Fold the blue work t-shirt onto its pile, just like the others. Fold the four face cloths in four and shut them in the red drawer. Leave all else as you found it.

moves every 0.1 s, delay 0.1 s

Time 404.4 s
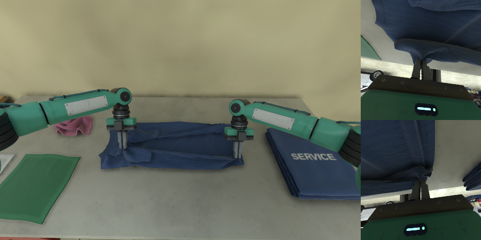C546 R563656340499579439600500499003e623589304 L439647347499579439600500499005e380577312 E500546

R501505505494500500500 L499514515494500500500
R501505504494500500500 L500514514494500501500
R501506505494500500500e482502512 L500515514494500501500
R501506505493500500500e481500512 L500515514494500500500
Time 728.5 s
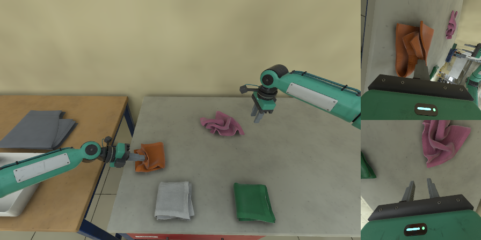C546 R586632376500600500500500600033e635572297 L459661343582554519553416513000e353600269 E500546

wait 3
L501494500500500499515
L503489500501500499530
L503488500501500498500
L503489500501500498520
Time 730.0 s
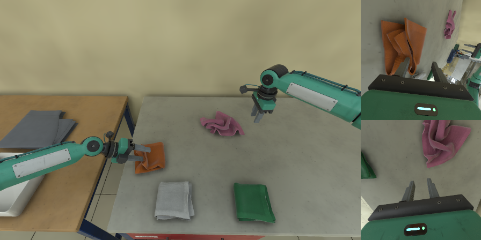C546 R586632376500600500500500600033e635572297 L463655343578560519558420514060e353596273 E500546

L505503500496500516500e510487527
L504504500496500517500e512493525
L503504500496500517500e514497524
L502504500496500516500e515497524
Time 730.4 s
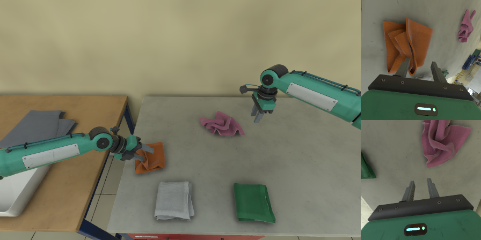C546 R586632376500600500500500600033e635572297 L464657344559580514577440519057e358590285 E500546

L502505500496500516500
L502505499496500516493
L500505499496500515500
L499506499497500513488
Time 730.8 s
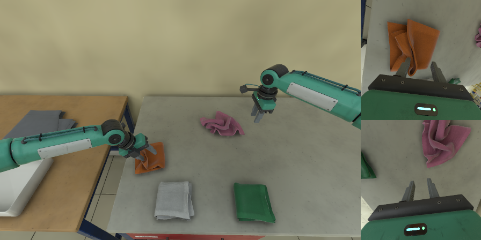C546 R586632376500600500500500600033e635572297 L465659344539591510589460522050e364589294 E500546

L499505499497500512500
L499504499497500511489
L498502499498500507500
L498501499499500503489
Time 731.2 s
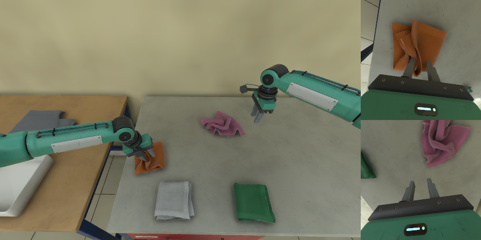C546 R586632376500600500500500600033e635572297 L464661344525597506594474523033e369589300 E500546

L497500498
L497500498500500500490
hold
L498500498501500500497
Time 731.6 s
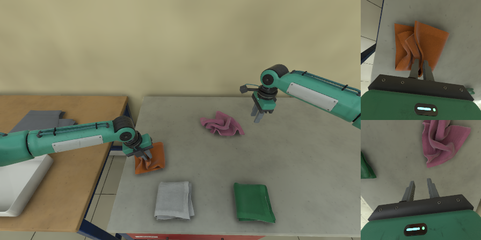C546 R586632376500600500500500600033e635572297 L464662344525597506594475523012e369589299 E500546

L498499499500500500494
hold
L499499499500500500495
hold
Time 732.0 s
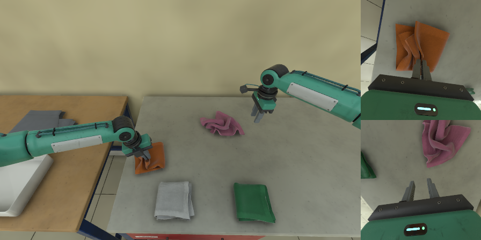C546 R586632376500600500500500600033e635572297 L463661344525597506594475523002e369589299 E500546

hold
L500499499
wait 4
L502494500500500502500
L505489500499500504500
L507487501499501505500
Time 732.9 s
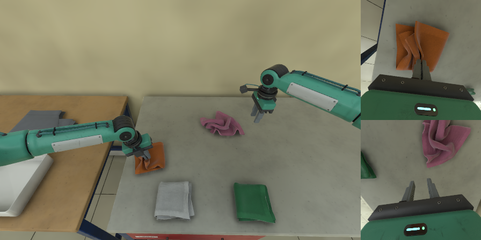C546 R586632376500600500500500600033e635572297 L464660344522597506595477523002e370588301 E500546

L507487501499501506500
L506487501499500506500
L506487500498500506500
L505487500498500506500
